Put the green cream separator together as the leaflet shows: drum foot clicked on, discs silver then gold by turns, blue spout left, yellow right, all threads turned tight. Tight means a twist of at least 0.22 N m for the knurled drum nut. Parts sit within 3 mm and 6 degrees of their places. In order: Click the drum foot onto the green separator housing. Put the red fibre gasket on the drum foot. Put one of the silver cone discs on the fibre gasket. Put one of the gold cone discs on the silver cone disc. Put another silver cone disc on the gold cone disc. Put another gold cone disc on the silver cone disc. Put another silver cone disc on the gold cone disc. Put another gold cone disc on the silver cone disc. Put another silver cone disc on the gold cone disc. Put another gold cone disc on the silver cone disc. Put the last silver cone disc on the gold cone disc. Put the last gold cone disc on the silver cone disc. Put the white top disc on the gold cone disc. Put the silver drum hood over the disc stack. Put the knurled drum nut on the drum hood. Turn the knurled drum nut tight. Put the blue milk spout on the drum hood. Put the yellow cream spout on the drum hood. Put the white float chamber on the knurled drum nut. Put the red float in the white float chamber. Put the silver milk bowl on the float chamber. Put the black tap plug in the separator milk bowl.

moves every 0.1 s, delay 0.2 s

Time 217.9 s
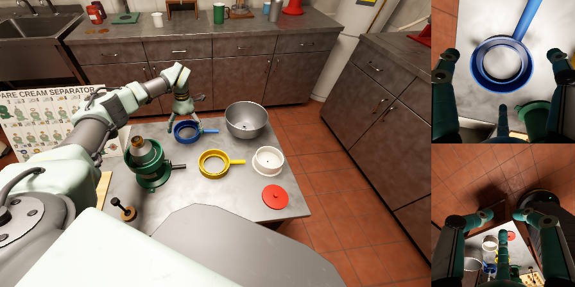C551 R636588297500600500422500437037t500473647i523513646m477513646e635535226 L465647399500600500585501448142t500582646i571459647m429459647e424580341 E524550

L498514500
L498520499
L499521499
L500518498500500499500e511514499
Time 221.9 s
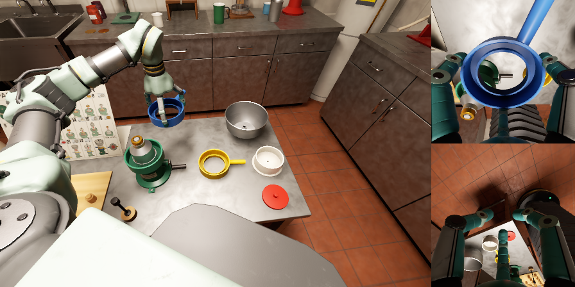C551 R636588297500600500422500437037t500473647i523513646m477513646e635535226 L451607377500600501571499570121t500569648i559467648m440466647e397564332 E524550

L485483474500456500500e483490488
L485486473500456500500e483494487
L485488473500456500500e483496486
L486490473499456499500e484496486
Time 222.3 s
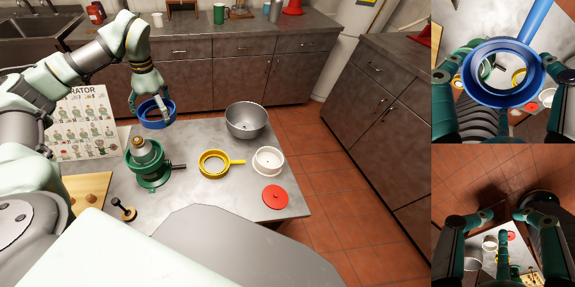C551 R636588297500600500422500437037t500473647i523513646m477513646e635536226 L446601368500600501524499597121t500569648i559467648m440466647e390561327 E524550

L485493474499456499500
L485497474499456500500
L485499473500456500500
L486502474500457500500
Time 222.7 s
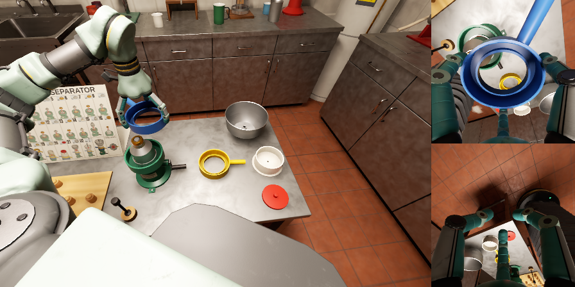C551 R636588297500600500422500437037t500473647i523513646m477513646e635535226 L441598359500600500469500595121t500569648i559467648m440466647e383560321 E524550

L486505475500459500500
L488507478499465500500
L491507483500473500500
L495505489500482500500m531519500
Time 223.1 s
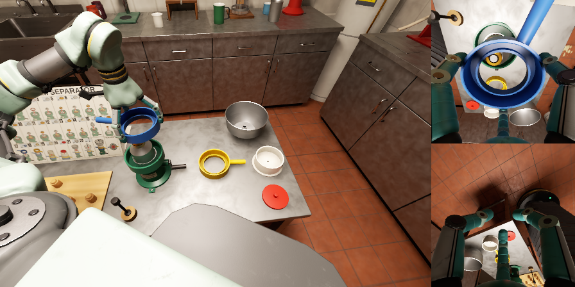C551 R636588297500600500422500437037t500473647i523513646m477513646e635535227 L436600350500600501426500567121t500569648i559467648m440466647e377560314 E524550

L497502494
hold
hold
hold
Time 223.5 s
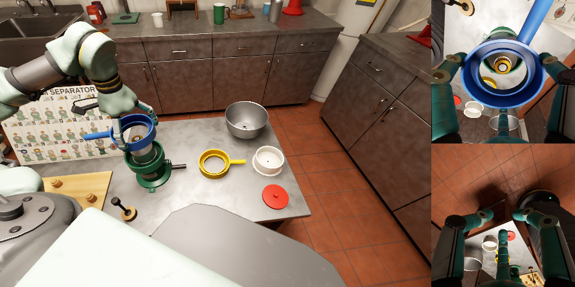C551 R636588297500600500422500437037t500473647i523513646m477513646e635535227 L434602347500600500413500550121t500569648i559467648m440466647e375560311 E524550

L500505498500499500500
L500512498
L500523498500499500500
L499531499
L499536499
